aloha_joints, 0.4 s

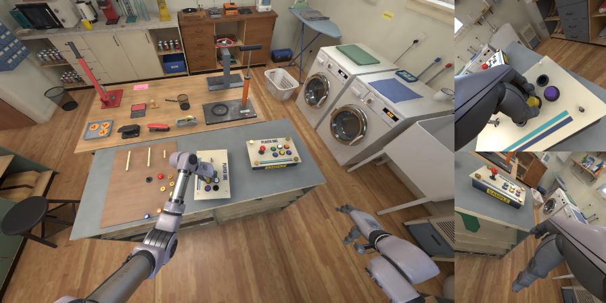R joints -30 65 126 28 -50 44, 399 -420 194, 0 0 -100, 100 0 0, 96, tips 15 -12 123, 26 105 124, 5 106 125, -16 106 122, -40 102 103. L joints 22 2 81 38 -93 -73, 519 179 75, 0 0 -100, -22 98 0, 20, tips 15 -27 125, 22 -62 125, 5 -62 125, -12 -43 55, -28 -40 50. Torso joints 775. Base. Head 11 57. Camera 228 14 855, 53 11 -84, 20 -98 0
[0.376, 0.026, 1.414, 0.657, -1.617, -1.271, 0.20, 0.015, -0.027, 0.125, 0.022, -0.062, 0.125, 0.005, -0.062, 0.125, -0.012, -0.043, 0.055, -0.028, -0.040, 0.050, -0.517, 1.133, 2.207, 0.487, -0.878, 0.773, 1.00, 0.015, -0.012, 0.123, 0.026, 0.105, 0.124, 0.005, 0.106, 0.125, -0.016, 0.106, 0.122, -0.040, 0.102, 0.103, 0.775, 0.000, 0.000, 0.000, 0.200, 0.999]

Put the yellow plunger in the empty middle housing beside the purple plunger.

[0.376, 0.026, 1.412, 0.656, -1.616, -1.272, 0.31, 0.015, -0.023, 0.124, 0.023, -0.069, 0.125, 0.005, -0.068, 0.125, -0.012, -0.043, 0.055, -0.027, -0.040, 0.050, -0.518, 1.135, 2.207, 0.486, -0.877, 0.776, 1.00, 0.015, -0.012, 0.123, 0.026, 0.105, 0.124, 0.005, 0.106, 0.125, -0.016, 0.106, 0.122, -0.040, 0.102, 0.103, 0.775, 0.000, 0.000, 0.000, 0.197, 1.000]
